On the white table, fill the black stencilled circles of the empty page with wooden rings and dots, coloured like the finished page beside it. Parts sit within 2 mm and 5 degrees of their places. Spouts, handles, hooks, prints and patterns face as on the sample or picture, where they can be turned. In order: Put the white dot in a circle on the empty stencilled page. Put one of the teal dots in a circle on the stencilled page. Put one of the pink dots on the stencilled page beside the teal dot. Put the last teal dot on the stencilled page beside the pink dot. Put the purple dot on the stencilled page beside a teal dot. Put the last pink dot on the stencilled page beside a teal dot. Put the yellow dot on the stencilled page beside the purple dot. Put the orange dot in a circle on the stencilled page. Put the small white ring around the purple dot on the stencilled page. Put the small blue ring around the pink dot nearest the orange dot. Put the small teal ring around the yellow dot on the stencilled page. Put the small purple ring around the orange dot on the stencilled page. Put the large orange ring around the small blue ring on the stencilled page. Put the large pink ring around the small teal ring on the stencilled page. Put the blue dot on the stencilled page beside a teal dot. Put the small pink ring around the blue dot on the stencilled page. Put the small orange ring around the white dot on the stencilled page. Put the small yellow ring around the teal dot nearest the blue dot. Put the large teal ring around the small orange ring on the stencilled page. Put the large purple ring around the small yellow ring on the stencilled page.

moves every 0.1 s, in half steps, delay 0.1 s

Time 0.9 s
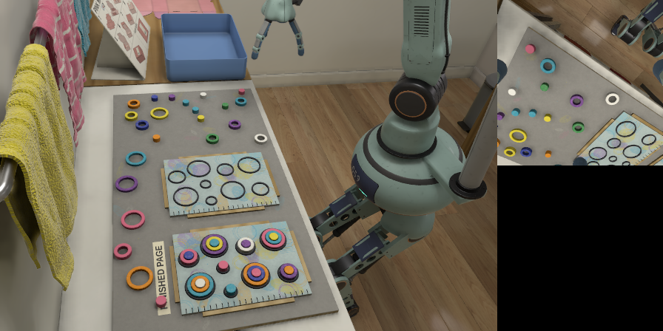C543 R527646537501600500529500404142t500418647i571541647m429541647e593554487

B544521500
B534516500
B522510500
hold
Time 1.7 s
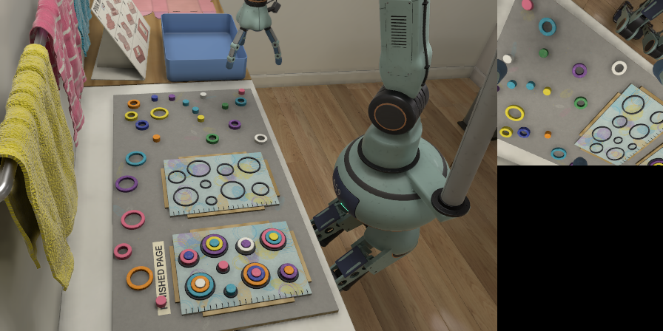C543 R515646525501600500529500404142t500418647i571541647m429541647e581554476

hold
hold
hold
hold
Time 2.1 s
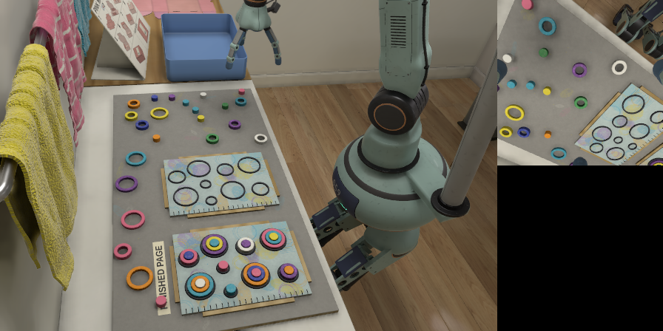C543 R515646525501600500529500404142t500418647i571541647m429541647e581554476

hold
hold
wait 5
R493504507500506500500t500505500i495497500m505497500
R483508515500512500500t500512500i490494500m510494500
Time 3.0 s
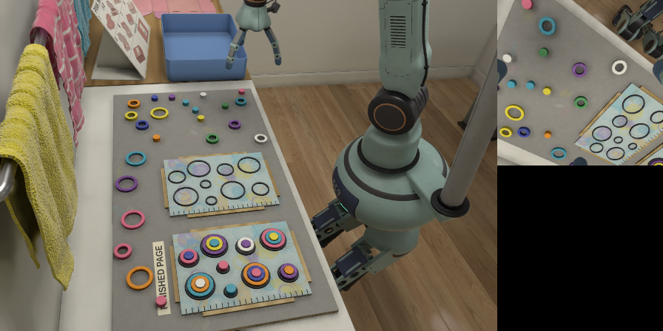C543 R514646525501600500528500404142t500419647i570540647m430540647e580554476

R472516526500518500500i490494500m510494500
R465522533500524500500t500510499i491495499m509495499
R455528540500526500500t500506500i491495500m509495500
R450532546500526502500t500506500i490495500m510495500
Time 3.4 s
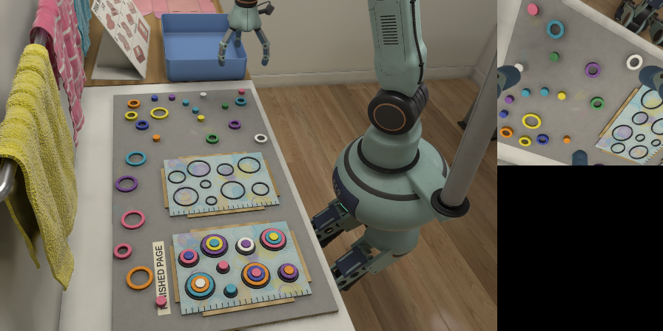C543 R507651532501600499512499401117t500433646i557533647m443533647e571557483

R448538549500526502500t500505500i490494500m510494500
R448542547500526502500t500506500i490494500m510494500
R450548544502524500500t500507500i490494500m510494500
R452552544502524500500t500508500i490494500m510494500
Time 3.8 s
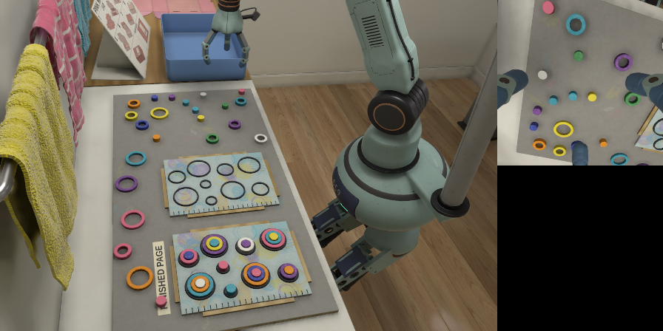C543 R496660543501600500493500400094t500440647i546526647m454526647e559565493

R453556542500526502500t500509500i490494496m510494496
R459560538500526502500t500509500i490494492m510494492
R465566533502526502500t500509500i490494489m510494489
R468570529502526502500t500509499i490494489m510494489
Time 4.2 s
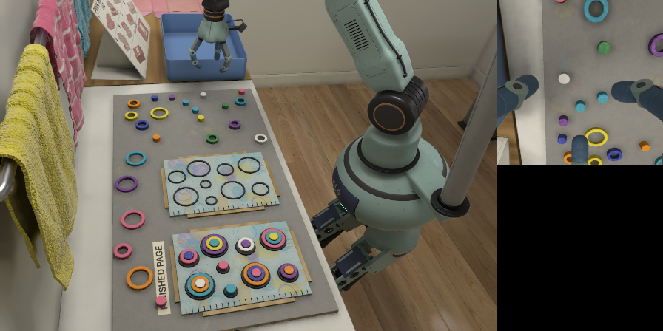C543 R487673551501600500473500404067t500450647i533519640m467519640e549576501

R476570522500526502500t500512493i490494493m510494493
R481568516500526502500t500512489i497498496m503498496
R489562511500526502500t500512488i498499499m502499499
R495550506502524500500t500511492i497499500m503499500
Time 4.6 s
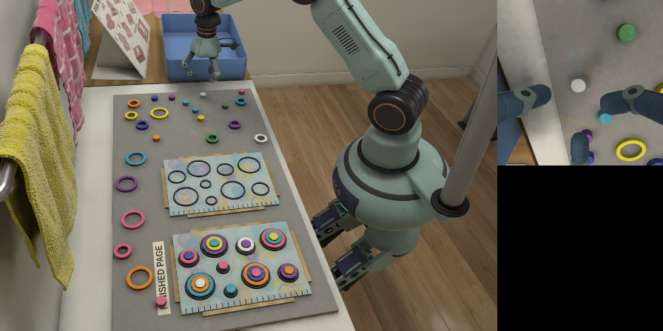C543 R482688555500600500455500411046t500465637i525514633m475514633e543584507

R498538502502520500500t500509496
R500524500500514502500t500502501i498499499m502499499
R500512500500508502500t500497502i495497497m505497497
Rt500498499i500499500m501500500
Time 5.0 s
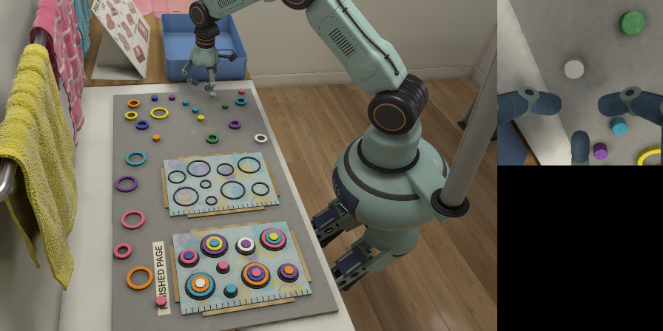C543 R482694555500600500445500417037t500471635i522513632m478513632e541587508

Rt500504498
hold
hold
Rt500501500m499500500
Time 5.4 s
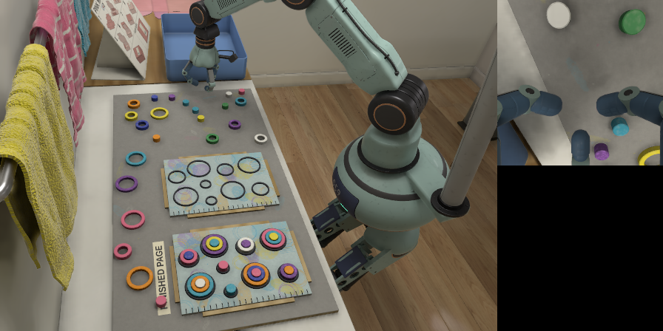C543 R482694555500600500445500417035t500474633i522512633m479513633e541587508

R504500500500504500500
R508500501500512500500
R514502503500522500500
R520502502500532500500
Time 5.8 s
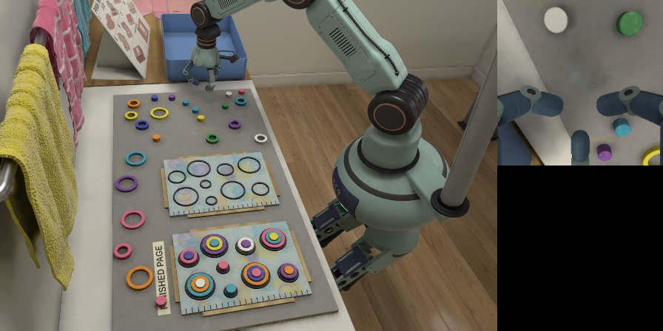C543 R484694556500600501438500422035t500474633i522512633m478513633e542586508

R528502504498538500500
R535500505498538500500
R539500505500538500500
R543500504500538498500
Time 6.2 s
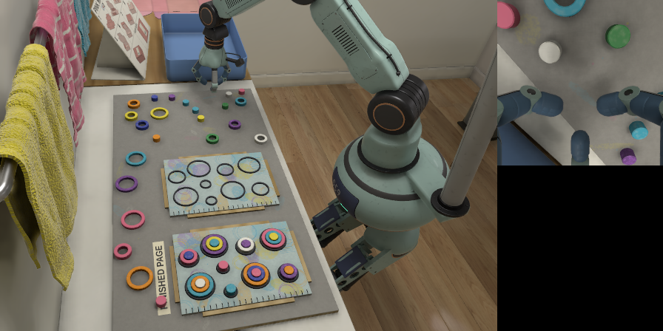C543 R491694556500600500418500442035t500474633i522512633m478513633e545583508

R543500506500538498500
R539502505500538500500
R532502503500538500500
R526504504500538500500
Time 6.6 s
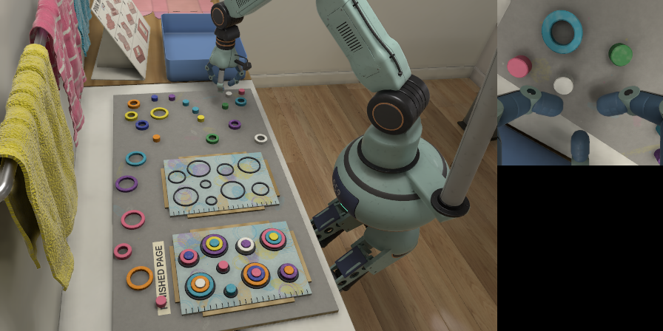C543 R499694557500600500405500468035t500474633i522512633m478513633e548579508

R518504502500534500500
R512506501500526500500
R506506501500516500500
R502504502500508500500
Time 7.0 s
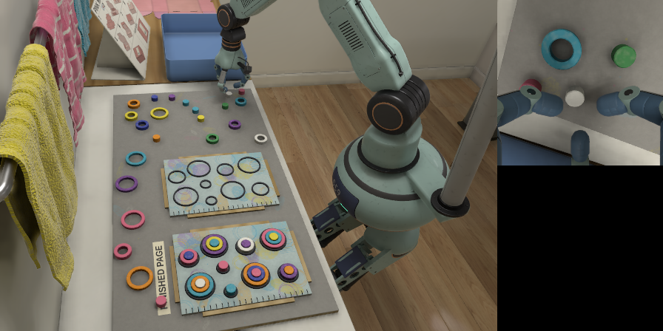C543 R502696558500600500401500488035t500474633i522512633m478513633e549578508

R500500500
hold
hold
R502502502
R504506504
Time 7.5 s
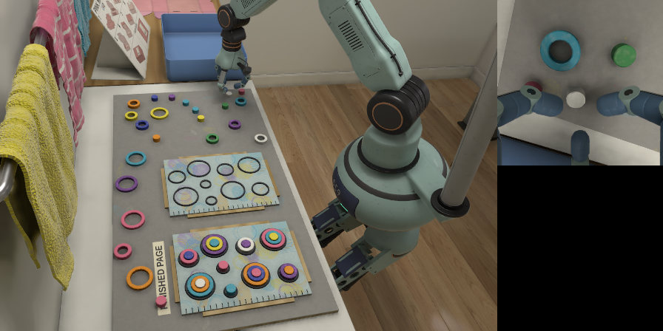C543 R502696558500600500401500489035t500474633i522512633m478513633e549578508

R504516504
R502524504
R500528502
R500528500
